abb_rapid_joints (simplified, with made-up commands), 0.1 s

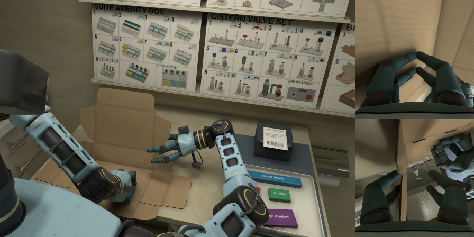R joints 60 25 -51 52 -56 86 21, 558 -60 83, -20 92 -34, -95 -10 30, 53, tips 19 -35 131, 19 34 131, -19 34 131, -19 -36 131. L joints 109 6 -125 119 -132 74 127, 454 -2 15, 71 0 -71, 71 0 71, 0, tips 19 9 131, 19 -4 128, -19 -3 128, -19 9 131. Torso joints 653. Base. Camera -146 -289 690, 82 18 -55, 24 -97 2
T_ROB_R: MoveAbsJ [60.3,24.8,-51.1,52.1,-56.5,85.9,21.4], v10, fine, tool0;
T_ROB_R: g_MoveTo 52.5;
T_ROB_R: Set_thumb [18.8,-34.9,131.2];
T_ROB_R: Set_index [18.6,33.9,131.0];
T_ROB_R: Set_middle [-18.6,33.6,131.2];
T_ROB_R: Set_ring [-18.6,-36.0,131.2];
T_ROB_L: MoveAbsJ [109.2,5.7,-125.0,118.8,-132.4,74.0,127.4], v10, fine, tool0;
T_ROB_L: g_MoveTo 0.0;
T_ROB_L: Set_thumb [18.6,9.0,130.5];
T_ROB_L: Set_index [18.6,-4.0,127.8];
T_ROB_L: Set_middle [-18.6,-3.4,128.4];
T_ROB_L: Set_ring [-18.6,9.2,130.6];
Set_torso [652.6];
Set_base [0.0,0.0,0.0];

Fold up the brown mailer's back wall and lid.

T_ROB_R: MoveAbsJ [62.1,23.3,-52.8,50.1,-59.0,91.1,11.4], v80, fine, tool0;
T_ROB_R: g_MoveTo 56.3;
T_ROB_R: Set_thumb [18.8,-36.3,131.5];
T_ROB_R: Set_index [18.6,36.3,131.0];
T_ROB_R: Set_middle [-18.6,36.0,131.2];
T_ROB_R: Set_ring [-18.6,-30.3,130.8];
T_ROB_L: MoveAbsJ [109.0,5.7,-125.2,118.5,-132.6,73.9,127.5], v20, fine, tool0;
T_ROB_L: Set_thumb [18.6,7.7,130.3];
T_ROB_L: Set_index [18.6,-6.7,128.9];
T_ROB_L: Set_middle [-18.6,-4.3,129.1];
T_ROB_L: Set_ring [-18.6,5.0,128.9];
Set_base [-0.1,-0.1,0.0];
